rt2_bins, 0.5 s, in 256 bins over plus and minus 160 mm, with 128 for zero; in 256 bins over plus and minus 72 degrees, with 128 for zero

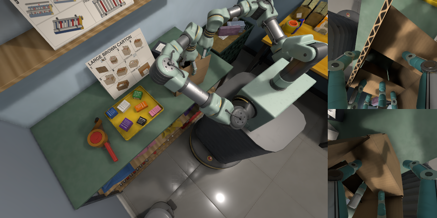R 463 9 1011, 3 25 -97, -91 -39 -12, 105, tips 0 -60 147, 52 30 146, -55 28 147. L 439 127 1027, 1 1 -100, 59 81 1, 104, tips 0 58 147, 53 -30 146, -52 -30 146. Base. Camera 10 579 1782, 35 -21 -91, -60 -80 -5

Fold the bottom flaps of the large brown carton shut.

0 99 136 128 128 128 104 68 128 128 128 128 128 128 130 129 128 130 134 127 128 128 105 73 128 130 128 127 129 129 128 128 128 128 128 128
